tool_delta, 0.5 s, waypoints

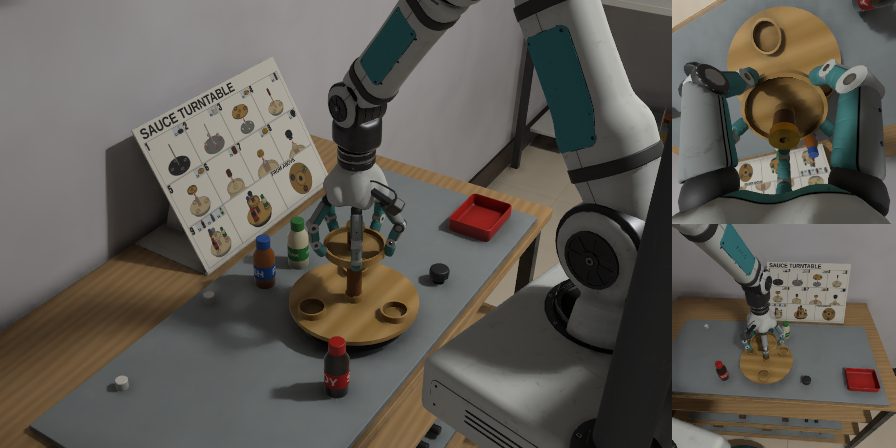R 33 764 1111, 0 100 0, -95 0 31, 97, tips 0 -57 147, 54 -18 146, 34 45 146, -33 46 146, -53 -18 146. Base. Camera 931, 0 55 84, 100 0 0

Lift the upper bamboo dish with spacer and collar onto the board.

R501500445500500499486t500514498i481507497m488483496r512483496l520507496 B500500500
